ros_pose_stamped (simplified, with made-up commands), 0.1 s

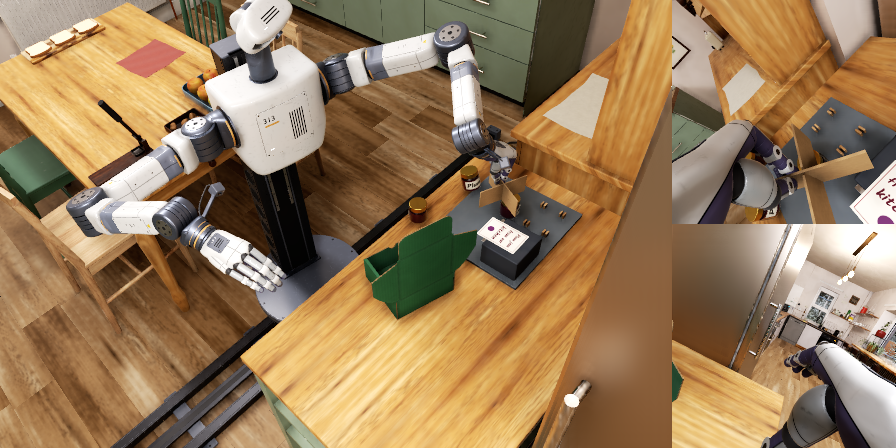R 590 -301 353, 42 37 -83, 84 19 51, 96, tips 15 -12 123, 21 106 124, 4 106 125, -13 107 122, -28 104 102. L 577 391 185, 0 0 -100, -2 -100 0, 0, tips 14 -38 125, 23 -49 125, 7 -53 125, -10 -43 56, -22 -42 51. Base. Camera 1327 -473 1288, -60 29 -74, 54 83 -12
right_pose: {position: {x: 0.5902, y: -0.3010, z: 0.3525}, orientation: {x: 0.569, y: 0.768, z: 0.286, w: 0.060}}
right_gripper: {position: 0.0960}
right_thumb: {thumb_x: 0.0150, thumb_y: -0.0121, thumb_z: 0.1231}
right_index: {index_x: 0.0211, index_y: 0.1057, index_z: 0.1242}
right_middle: {middle_x: 0.0040, middle_y: 0.1064, middle_z: 0.1253}
right_ring: {ring_x: -0.0125, ring_y: 0.1067, ring_z: 0.1216}
right_little: {little_x: -0.0281, little_y: 0.1044, little_z: 0.1022}
left_pose: {position: {x: 0.5771, y: 0.3915, z: 0.1848}, orientation: {x: -1.000, y: 0.011, z: 0.001, w: 0.002}}
left_gripper: {position: 0.0000}
left_thumb: {thumb_x: 0.0144, thumb_y: -0.0380, thumb_z: 0.1247}
left_index: {index_x: 0.0234, index_y: -0.0489, index_z: 0.1251}
left_middle: {middle_x: 0.0066, middle_y: -0.0535, middle_z: 0.1251}
left_ring: {ring_x: -0.0104, ring_y: -0.0430, ring_z: 0.0557}
left_little: {little_x: -0.0219, little_y: -0.0416, little_z: 0.0506}
base: {forward: 0.0000, left: 0.0000, turn_left: 0.000}

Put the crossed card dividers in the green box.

right_pose: {position: {x: 0.5900, y: -0.3008, z: 0.3522}, orientation: {x: 0.569, y: 0.768, z: 0.286, w: 0.060}}
right_thumb: {thumb_x: 0.0149, thumb_y: -0.0120, thumb_z: 0.1231}
right_index: {index_x: 0.0211, index_y: 0.1056, index_z: 0.1243}
right_ring: {ring_x: -0.0126, ring_y: 0.1067, ring_z: 0.1216}
right_little: {little_x: -0.0281, little_y: 0.1043, little_z: 0.1022}
left_pose: {position: {x: 0.5649, y: 0.3531, z: 0.1937}, orientation: {x: -0.995, y: 0.098, z: 0.001, w: 0.002}}
left_thumb: {thumb_x: 0.0181, thumb_y: -0.0550, thumb_z: 0.1187}
left_index: {index_x: 0.0220, index_y: -0.0440, index_z: 0.1232}
left_middle: {middle_x: 0.0054, middle_y: -0.0465, middle_z: 0.1222}
left_ring: {ring_x: -0.0106, ring_y: -0.0433, ring_z: 0.0555}
left_little: {little_x: -0.0215, little_y: -0.0415, little_z: 0.0506}
